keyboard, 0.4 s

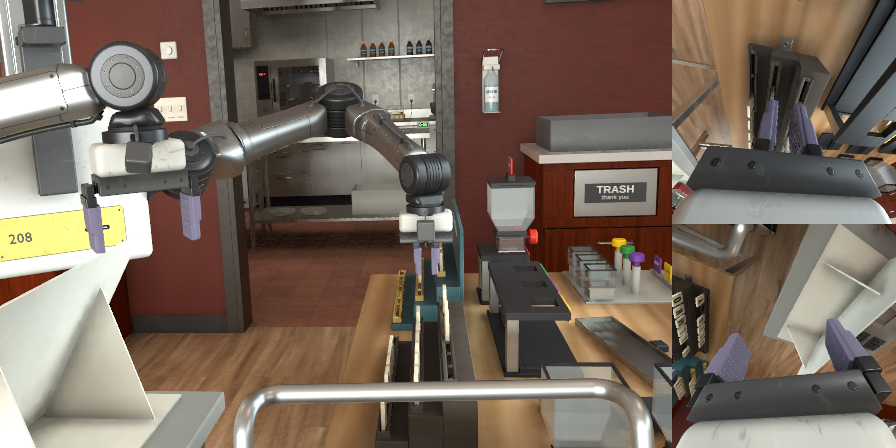R -222 151 760, 0 100 0, -89 0 -46, 94. L 153 333 1243, 0 100 0, 99 0 -12, 18. Base. Camera 508, -1 19 98, 100 5 0

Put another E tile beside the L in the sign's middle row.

L> d1 r6 s95
